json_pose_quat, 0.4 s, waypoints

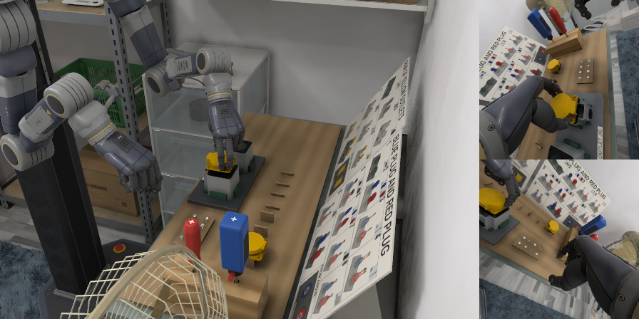R 369 -254 174, 0 0 -100, 100 -1 0, 26, tips 15 18 124, 15 75 125, 6 43 74, -10 41 66, -21 39 60. L 461 -26 129, 0 0 -100, -57 82 0, 52, tips 15 -14 124, 24 -81 126, 6 -81 125, -10 -42 56, -22 -42 51. Base. Camera 806 -897 743, -27 79 -55, 95 31 -1
{"right": {"position": [0.369, -0.254, 0.174], "rotation": [0.000, 0.711, 0.704, 0.000], "gripper": 0.026, "thumb": [0.015, 0.018, 0.124], "index": [0.015, 0.075, 0.125], "middle": [0.006, 0.043, 0.074], "ring": [-0.010, 0.041, 0.066], "little": [-0.021, 0.039, 0.060]}, "left": {"position": [0.461, -0.026, 0.129], "rotation": [0.003, 0.296, -0.955, 0.001], "gripper": 0.052, "thumb": [0.015, -0.014, 0.124], "index": [0.024, -0.081, 0.126], "middle": [0.006, -0.081, 0.125], "ring": [-0.010, -0.042, 0.056], "little": [-0.022, -0.042, 0.051]}, "base": [0.000, 0.000, 0.000]}

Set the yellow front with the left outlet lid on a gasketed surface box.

{"left": {"position": [0.462, -0.026, 0.112], "gripper": 0.038, "thumb": [0.016, -0.022, 0.123], "index": [0.024, -0.076, 0.125], "middle": [0.006, -0.077, 0.125], "ring": [-0.011, -0.042, 0.056], "little": [-0.022, -0.042, 0.050]}}
